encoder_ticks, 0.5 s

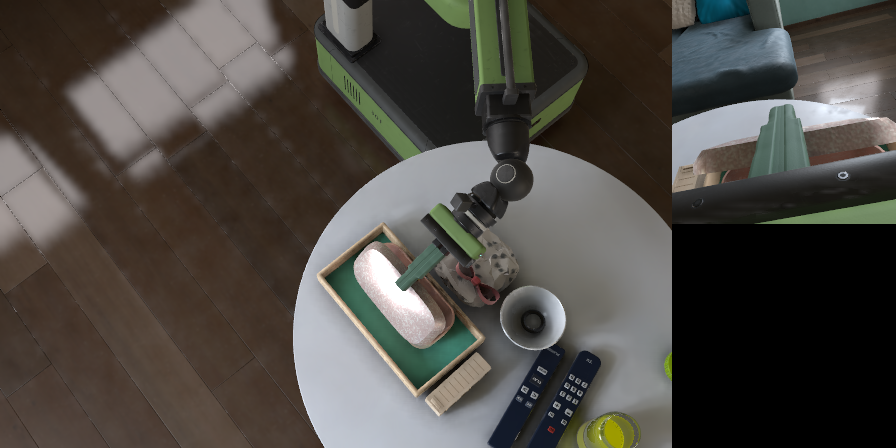R joints 38 25 -65 -53 75, 484 -578 171, 2 -94 -33, -100 -2 0, 0. Torso joints 306. Camera 744 -854 1616, -28 17 -95, 63 78 -5
2482,25,1304,1444,2899,0,306

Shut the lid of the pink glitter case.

2465,16,1448,1388,2825,0,306
